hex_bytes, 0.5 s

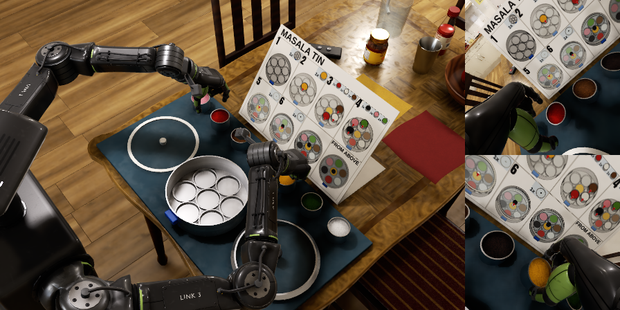R 138 1105 776, 0 100 0, 77 0 64, 33, tips 15 14 125, 15 79 125, 6 44 67, -10 40 59, -21 40 54. L -62 1047 991, -1 100 0, -86 -1 -51, 45, tips 15 -6 124, 15 -88 125, 6 -44 75, -10 -40 66, -22 -39 60. Base. Camera 1158, 0 79 61, 100 0 0

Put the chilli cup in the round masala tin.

91D5D74C7800800800D008008008008008008008008017D780180B7EF7F980F7E482F6FD8C37F6800B6E87A800800800800800800800800800800800800800800800800800800
